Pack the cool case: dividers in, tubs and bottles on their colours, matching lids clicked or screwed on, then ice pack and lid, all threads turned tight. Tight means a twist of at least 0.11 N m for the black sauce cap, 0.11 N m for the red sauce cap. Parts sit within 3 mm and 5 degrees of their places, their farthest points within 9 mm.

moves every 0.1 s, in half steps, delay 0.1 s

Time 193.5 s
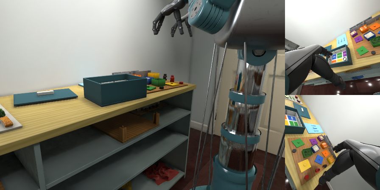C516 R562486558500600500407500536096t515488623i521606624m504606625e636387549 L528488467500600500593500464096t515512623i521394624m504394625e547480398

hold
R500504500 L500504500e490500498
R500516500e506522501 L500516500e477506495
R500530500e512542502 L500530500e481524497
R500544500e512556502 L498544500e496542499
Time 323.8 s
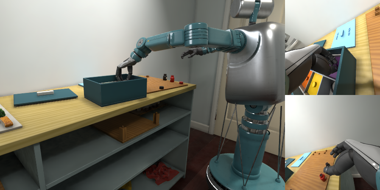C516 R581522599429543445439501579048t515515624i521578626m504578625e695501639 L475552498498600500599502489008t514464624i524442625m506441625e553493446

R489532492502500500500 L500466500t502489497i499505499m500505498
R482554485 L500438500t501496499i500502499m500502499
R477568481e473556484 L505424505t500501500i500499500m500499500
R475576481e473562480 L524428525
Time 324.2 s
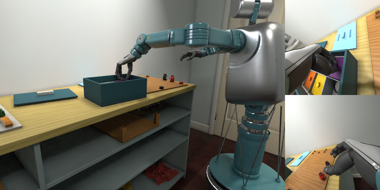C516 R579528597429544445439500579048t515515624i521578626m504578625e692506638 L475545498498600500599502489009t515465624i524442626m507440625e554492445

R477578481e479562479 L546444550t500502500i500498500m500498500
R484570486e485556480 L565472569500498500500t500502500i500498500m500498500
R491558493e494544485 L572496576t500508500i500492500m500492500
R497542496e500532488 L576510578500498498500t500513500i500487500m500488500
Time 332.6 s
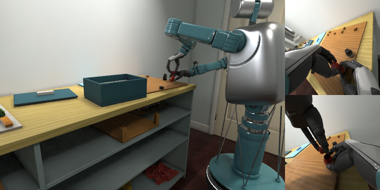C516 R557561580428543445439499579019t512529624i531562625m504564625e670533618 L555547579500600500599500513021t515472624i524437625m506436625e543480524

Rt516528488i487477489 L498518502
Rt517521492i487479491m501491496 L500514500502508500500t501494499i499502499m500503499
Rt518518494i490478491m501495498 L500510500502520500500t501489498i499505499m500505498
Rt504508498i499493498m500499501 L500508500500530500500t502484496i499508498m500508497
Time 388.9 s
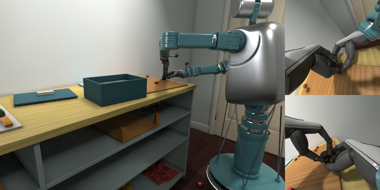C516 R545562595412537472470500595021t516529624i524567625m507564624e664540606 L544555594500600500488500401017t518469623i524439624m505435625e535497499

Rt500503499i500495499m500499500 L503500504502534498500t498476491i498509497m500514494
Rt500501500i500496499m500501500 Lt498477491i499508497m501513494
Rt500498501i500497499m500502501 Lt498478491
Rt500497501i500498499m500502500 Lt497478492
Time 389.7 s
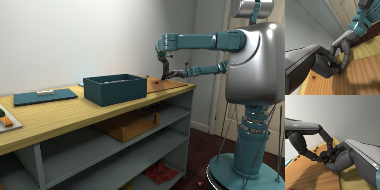C516 R546562595411537472470500595020t515530624i524567625m507564625e664540606 L543555594500600500461500408018t516470623i524439624m506436624e536499502

Rt500498500i500501500m500502500 Lt498476491i498507498m500513495
R497500496t500497500i500502500m500502500 L498500502499500492500
Rt500494501i500504500m500506500 L494500501500500484500
Rt500490501i500507499m500510500 L490502500501502478500
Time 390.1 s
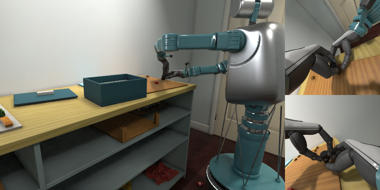C516 R546562595412537472470500595024t515529623i524571626m507567625e664540606 L543554594503600500461501408018t515469623i523439624m506435625e536499502

R498502498i500506499m500511500 L486502500502502473500
R498502500500500502500t500494500m500505500 L486502500500500476500t500484495i500504499m500512495
R496502501499498504500t500497500i499500500m499500500 L490502500499498482500t500490497i500502499m500508496
R494500501497496507500t500498500i500499500m500498500 L494502499t500497499i500501500m500503499
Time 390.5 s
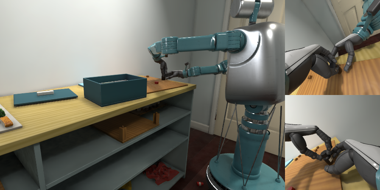C516 R545562595411536471469500595042t515520624i524577625m507577625e664541605 L541555594520598500461508408018t514469623i523439624m506434625e536503504

R492502503496494511500i500498500 L498500500t500500499i499500500m500500501
R492502501496492513500 L500500500500500500500t500501500i499499500m500499500
R490504501496492513500 Lt500501500i500498500m500499500
R490500501496492513500 Lt500502500i500498500m500498499
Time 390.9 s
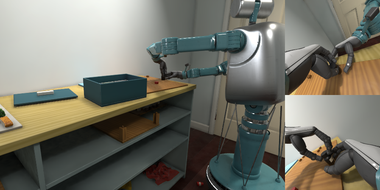C516 R543562595410529466465500593041t515519624i524575625m507575625e665542604 L541554594523597500462509408022t514471623i523437624m506432626e536504505

R492502501496494511500 L500500500500500502500t500506500i500494500m500495499
R494502501495496509500 L500498500500500514500t501507501i500492501m500494500
R496502499497496507500 L500498500500500526500i501493501m500497500
L500498502499500531500t501503501
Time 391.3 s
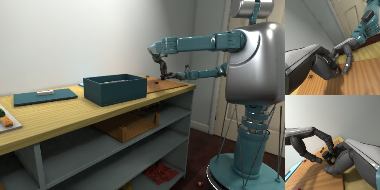C516 R542562595410521461461500592041t515519624i524575625m507575625e665545601 L541554594516599500461507408034t514477623i523430625m506427625e536503504

L498498502500500528500
L500498502501500518500i500499500
hold
L500498500
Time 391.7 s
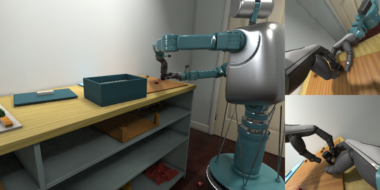C516 R542562595410520461460500592041t515519624i524575625m507575625e665545601 L540554594500600500461500408037t514479624i524428625m506427625e536500503

hold
hold
R501500504t500505500i500495500m500495500 L500500502t501495500i500505500m500505500
R499500506t500510500i500490500m500489500 L501500506t501490500m500511500
R499500506t501512498i499495499m500495499 L501502506t500494500i500505500m500505500
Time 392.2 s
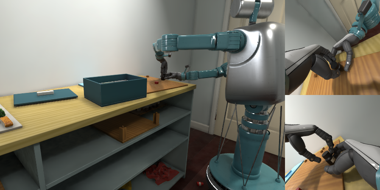C516 R542562595410520461460500592036t515521624i524572625m507572625e665545601 L540554595500600500461500408032t515477624i524430625m506430625e536500503

Rt499500500i500499500m500499500 Lt500497500i500505500m500505500
Rt500508498i500496499m499495499 L500502500t500501500i500501500m500501500
Rt503527491i499485496m499485495 Lt501486496i499506498m500508497
Rt506544479i497477492m499478490 L500502500498500500500t503472490i498512496m500513495
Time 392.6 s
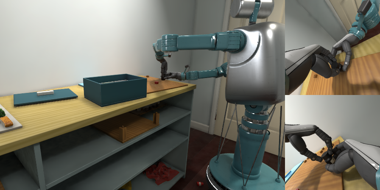C516 R541562595410520461460500592027t515526624i524568625m506568625e665545601 L540554595500600500461500408024t515473624i524434626m506435625e536500504

Rt506546475i497476491m499477489 L500502500498502500500t504467486i498516495m499515493
Rt506544476 L500500500500514500500t503469487
Rt505540480i497478493m498479491 L500500498500528500500t503471488m500516493
Rt504536484i496481494m498481492 L500500500500534500500t502473489m500514494
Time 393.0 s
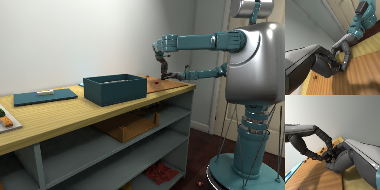C516 R541562596410520461460500592022t515529624i525566625m507567624e665545601 L540554595500600500455500411018t516469623i524434625m505437625e536500504

Rt503530487i497485495m499485494 L500500500500536500500t501476491i498515495m500513495
Rt503524491i499489497m500488496 L502500500500548500500t500475490m500512495
R500502502t502518495i500492498m500492498 L502500500500558500500m500511495
Rt502515496i499495499m500494499 L502500500500542500500t500476491i498514495m500509496e510500539
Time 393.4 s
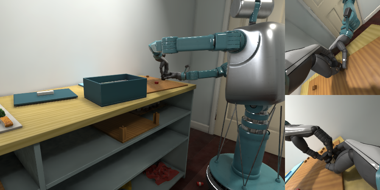C516 R542562595410520461460500592023t515527624i523565625m506566624e665545601 L540554595500600500434500425018t517469624i524434625m506439624e537502510

Rt501515496i499497499m500496499 Lt499479493i498514496m500507497
Rt501514496m500497499 Lt499480493i498513496
Rt501516495m500495498 Lt498481493m500506497
Rt501522493i499493498m500492497 Lt499483494i498512496
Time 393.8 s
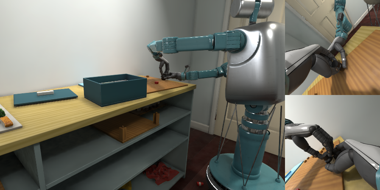C516 R541562595410520461460500592024t515526624i523565624m506566625e665545600 L540554595500600500421500438018t517469623i524434625m506439624e539502515

Rt502531489i499489497m500488496 L498500498500518500500t499483495
Rt503533487i499487496m499486495 L498500498498550500500t499482494i498513496
L498502500498556500500t499479493i498515496m500508497
Rt502530489i498489497m499487496 L500502500500532500500t498478492m500509497
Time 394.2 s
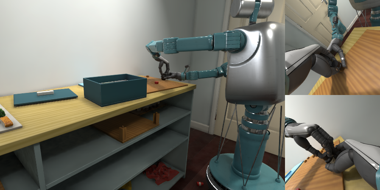C516 R541562595410520461460500592022t516527624i524564624m506565624e665545600 L540554595500600500413500451018t517469624i523433625m506439624e540503520

Rt501527491i498492498m500490497 L499500496500510502500t498477491i498518495m500510496
Rt501523493i499494499m500492498 Lt497478492
Rt500519494i500496499m500494498 Lt497480493i499517495m500509497
Rt500513496i500498499m500496499 Lt497485495i499512496m500506497
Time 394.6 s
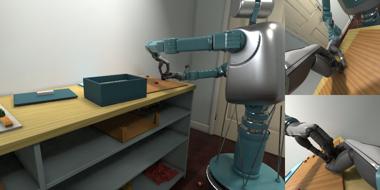C516 R541562595410520461460500592023t515526625i523563625m506565624e665545600 L540554595500600500407500464018t517468624i523433626m506439625e542503525

Rt500505499i500499500m500498500 L498500498t499495498i500504499m500502499
R503500504t500499500i499500500m500500499 Lt501500500i499499500m500499500
Rt500499500i499501500m500501500 L498498498t501501500i499498500m500499500
R503500504t500499500i500502500m500502500 L498496498t500501500i499498500m500498500
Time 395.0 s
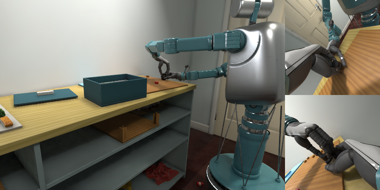C516 R541562595410520461460500592025t515525625i523564625m506565625e665545600 L541554595500600500407500464020t517470624i524432626m506438625e542503525

Rt500499500i500503500m500502500 L498492498t500502500i500498500m500498500
R502500502t500495500i500506500m500505500 L498484500t500506500i500495500m500492500
R504498501t500490499i500512500m500511500 L500460500t499510500i501492499m500487500
R509498503t500492500i501510501 L500440500t498509500i501495499m500491500e496468503
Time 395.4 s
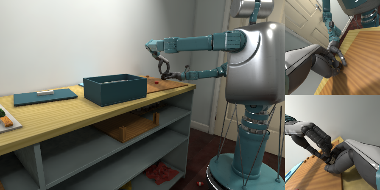C516 R542562596410520461460500592034t515520625i523569625m506570625e665545601 L540552595500600500407500464030t517474624i523427626m506432625e542502525

R517496508t500496500 L500454500i501499500e498472500
R528494510
R539492516t500501500i500501500
R545486519e548518523 Li500501500
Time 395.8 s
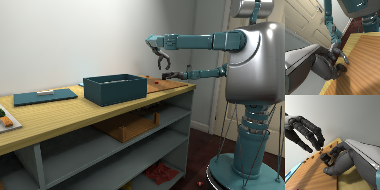C516 R546561598410520461460500592048t515514624i524578626m506578625e669546604 L540544595500600500407500464042t516481624i524424625m506425625e542498525

R532462513e535508519
R513440506e512486525
R500426502e495466533 L500500500
R498432500e491466532
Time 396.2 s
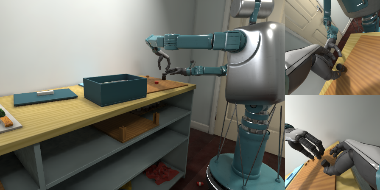C516 R552552600410520461460500592048t515515624i524578626m506578625e675546609 L540544595500600500407500464042t516481624i524424625m506425625e542498525

R500456500e495478519
R500482498
hold
hold
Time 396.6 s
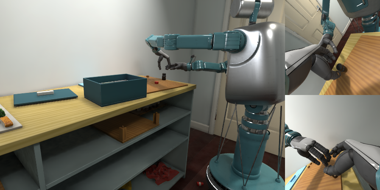C516 R552544600410520461460500592048t515515624i524578626m506578625e674541614 L540544595500600500407500464042t516481624i524424625m506425625e542498525

R500502500
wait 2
Lt500504501i499496501m500504498
Lt500513502i497486502m499519487
Lt500522501i495476500m499527471
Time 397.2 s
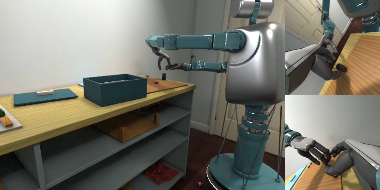C516 R552545600410520461460500592048t515515624i524578626m506578625e674541614 L540544595500600500407500464043t515482624i524423626m506426624e542498525

Lt500525498i494476497m500524457
Li494485496m501512469
Lt500509498i496494498m501504485
Lm501501494
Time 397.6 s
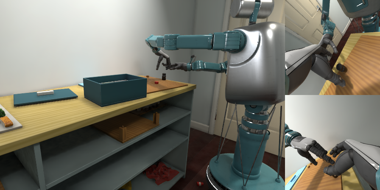C516 R552545600410520461460500592048t515515624i524578626m506578625e674541614 L540544595500600500407500464068t515509624i517396624m505456582e542498525

Lm500500495
R502498502 Lt500498501i500503501
R516496510 L500498500504498501500t500492501i500508501
R533492519502500498500 L500496498509498505500t500489501i500511501
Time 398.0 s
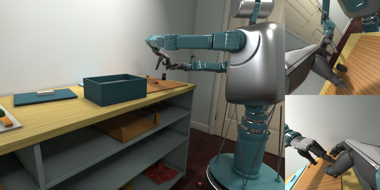C516 R552544600410520461460500592048t515515624i524578626m506578625e674541614 L540544595500600500407500464071t515512623i515395624m506457575e542498525

R555486532e551486541 L501492496515496506500t500487501i500513501
R575480541501500496500e569478552 L503490495522496509500i500513500
R590478549503500495500e585472556 L503488495528494510500i500512500
R597476552503500493500e595466555 L503488495530492512500t500497498i500511500
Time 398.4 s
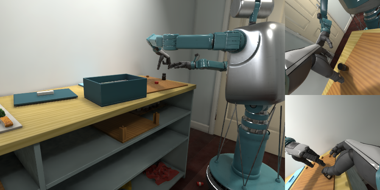C516 R560542605410522461460500592048t515515624i524578626m506578625e684539621 L540543595496600508407500462051t515498627i515409626m506457574e539498517

R599474554503500493500e600460548 L503488495530492514500t500493499i500505500
R601474556501498494500e605454541 L503490493530494514500t500490500i500505500
R601474556501498496500e608450532 L503496493528494512500t500489500i500504500
R599474556503500495500e609444524 L501504496524494511500t500496500i500507499
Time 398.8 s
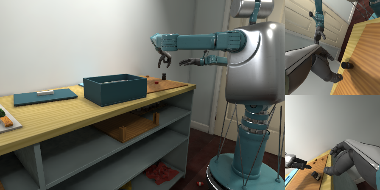C516 R583537617412527462460500592048t515515624i524578626m506578625e705531631 L540540595485594531410500457036t515490624i515421625m506457574e536499503

R599476556503500493500 L502516498518496509500t501480497i502523495m500500497
R601474556503500493500 L502524498513498508500t500498500i499500500m500499500
R601474556503498493500 L502526498t500492499i500503500m500499500
R599476554 L500522500t499506501i499489502m500500502
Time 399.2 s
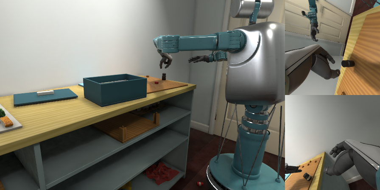C516 R605532628413531463461500592048t515515624i524578626m506578625e728519634 L541543594477587543411499454014t516476624i516436623m506457573e536501495

R599474556501500496500 L500516500
R599476554503500493500e590426466 L500510500500500500500
R588478547503500493500
R577482543501500494500
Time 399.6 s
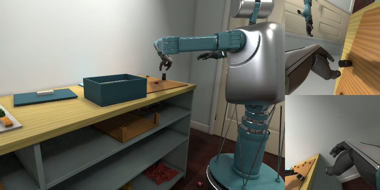C516 R626527640414535463460500592048t515515624i524578626m506578625e749505628 L541546594477587544411499454025t515481624i515426625m506457575e536502494

R568484538
R560486534502500498500
R549488529502500498500
R544490526501500496500
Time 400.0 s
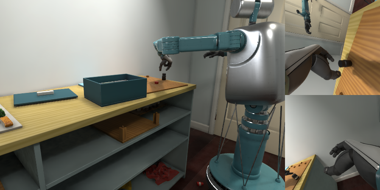C516 R640524647415538463460500592048t515515624i524578626m506578625e760497621 L541546594477587544411499454026t515481625i515425625m506457575e536503494

R544488524
R555486528501498496500
R572482538501498496500
R575480539503498495500
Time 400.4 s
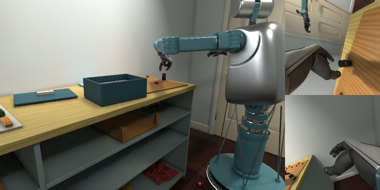C516 R651521654416541464461500592048t515515624i524578626m506578625e765496615 L541546594477587544411499454026t515481625i515425625m506457575e536503494

R564482533
R546488525502500498500
R531492518
R518496509
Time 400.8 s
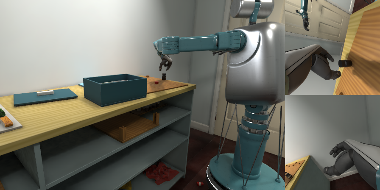C516 R665517661417543464460500592048t515515624i524578626m506578625e770497609 L541546594477587544411499454026t515481625i515425625m506457575e536502494

hold
hold
hold
R500500500 L507518503
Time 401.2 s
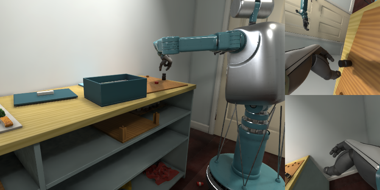C516 R667517662417543464460500592048t515515624i524578626m506578625e771497609 L541546594477587544411499454026t515481625i515425625m506457575e536502494

L511534506
L509538505
L504528501t500496500i500503500
L500518498t500494500i500505500
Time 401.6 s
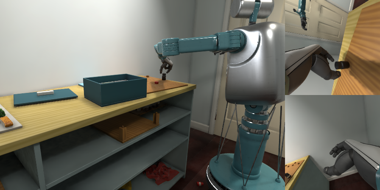C516 R667517662417543464460500592048t515515624i524578626m506578625e771497609 L542552595477587544411499454025t515481625i515425625m506457575e536505495

L500510500t500494500i500505500
L500504500t500495500i500505500
Lt500495500i500505500
Lt500499500i500501500
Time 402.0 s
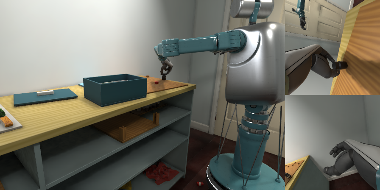C516 R667517662417543464460500592048t515515624i524578626m506578625e771497609 L542554595477587544411499454016t515474625i516431625m506457575e536506495

Lt500494499i500506499m500500499
Lt501487496i501513496m500500497
L500496500t501483495i502517495
L498482498500498500500m500500497
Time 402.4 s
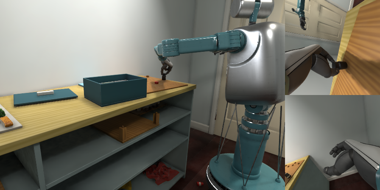C516 R667517662417543464460500592048t515515624i524578626m506578625e771497609 L542554595477587544411499454011t515471624i515434625m506457573e536506495

L495468493t501484495i502516495m500500497
L486456472500492500500i502517495m500500497
L474454447500486500500m500500497
L462458425500480500500t502483495m500500497e506472420
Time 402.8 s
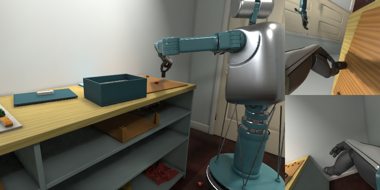C516 R667517662417543464460500592048t515515624i524578626m506578625e771497609 L540547591475587543413499450010t515470624i515434625m506456569e536503492

L456466411500478500500m500500497e513472411
L452472406500476500500m500500497
L452476406500476500500t501484495i503516495m500500497
L451478404500476500500t501485496m500499498
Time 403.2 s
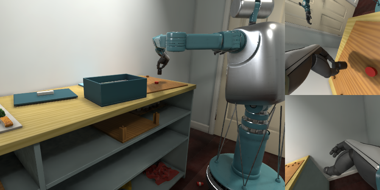C516 R667517662417543464460500592048t515515624i524578626m506578625e771497609 L530540573468586539423499437010t515471624i515434625m506456565e538498474

L451476404500476500500t501486496i503515496m500499498
L451476404500474500500m500499499
L452478406500474498500
L450478406500476498500
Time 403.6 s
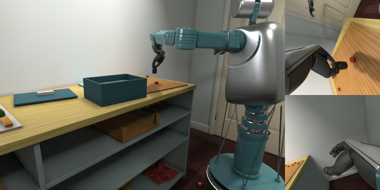C516 R667517662417543464460500592048t515515624i524578626m506578625e771497609 L520535552461586533435500424011t515471624i516434625m506455563e546495457

L449478404498476500500t501487497i501514496
L449476404498474500500t501488497i501513496
L451478404500474500500e538498458
L452478406500476500500t500489497i501511497
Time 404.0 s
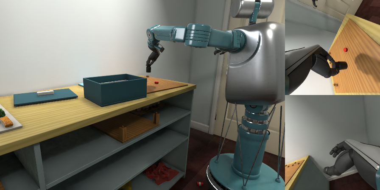C516 R667517662417543464460500592048t515515624i524578626m506578625e771497609 L509530532457587525450500413011t515471624i516435625m506455563e555493444

L450478406500476500500
L449478404498474500500t501490497i501510497
L449480404498474500500
L449482404500474500500t501491498i501509498
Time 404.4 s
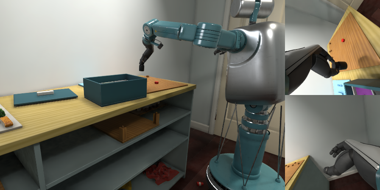C516 R667517662417543464460500592048t515515624i524578626m506578625e771497609 L498526512453587516467500406012t515471624i515435625m506455563e562492437

L450484406500474500500t501488497i502512497
L452490412500476500500t501485496i502515496
L458498419498478502500t501486496i502514496
L466510434498484502500t501487496i502513496
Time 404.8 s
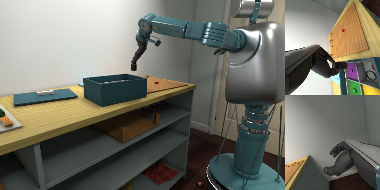C516 R667517662417543464460500592048t515515624i524578626m506578625e771497609 L488523493451587508484500401011t515471624i515435625m506455563e566492434

L474518449498488500500t501488497i502512497
L483522470500492500500t501489497
L492520487
L497514496500498500500i502511497
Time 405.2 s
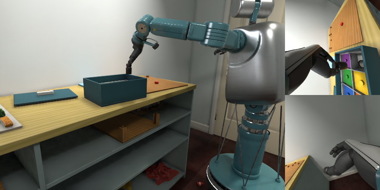C516 R667517662417543464460500592048t515515624i524578626m506578625e771497609 L483527483450587504491500400011t515471624i515434625m506455563e567492433

Lt501490498
hold
hold
Li501510497
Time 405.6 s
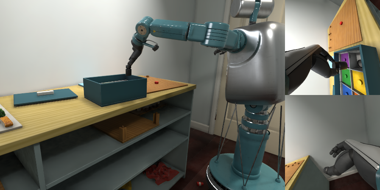C516 R667517662417543464460500592048t515515624i524578626m506578625e771497609 L483528483450587504492500400012t515471624i516435625m506455563e567492433

L502508500t501491497i501509497
L502524500506500499500t501491498
L502544500508500499500t501490497i501510497
L502560498t501485496i501514496
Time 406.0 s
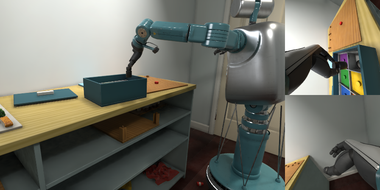C516 R667517662417543464460500592048t515515624i524578626m506578625e771497609 L483531483450587506492502400012t515472624i516435625m506455563e568493433

L500566500t502481495i502517495
L500568500t502481494i503518494
L500562500i503518494
L500548500t501484495i502517495
